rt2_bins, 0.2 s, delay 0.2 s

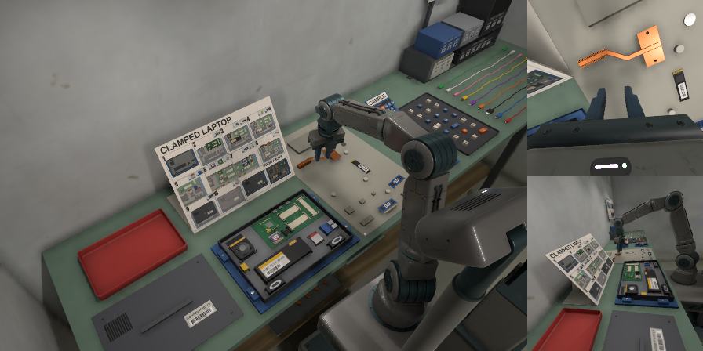R 541 -82 81, 9 -3 -100, -26 -96 0, 29. Base. Camera -131 597 986, 58 -37 -73, -56 -83 -2

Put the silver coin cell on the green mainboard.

0 140 93 128 128 131 118 187 128 128 128
